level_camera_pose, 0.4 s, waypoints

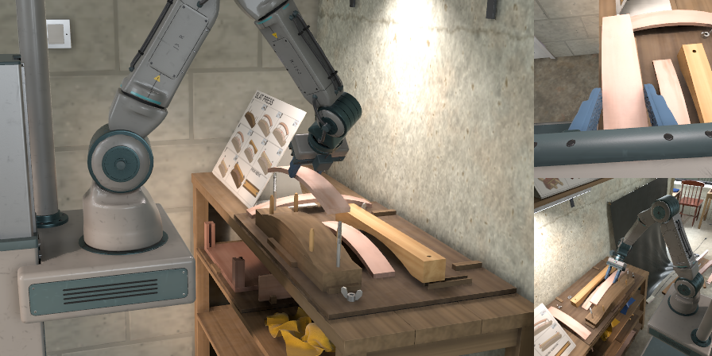R 89 394 1526, -23 68 70, 95 0 32, 50. Base. Camera 596, 0 26 97, 100 -1 0
R522599631477568570595500532050 B500500500

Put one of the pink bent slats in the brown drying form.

R522610632478568570595500530038
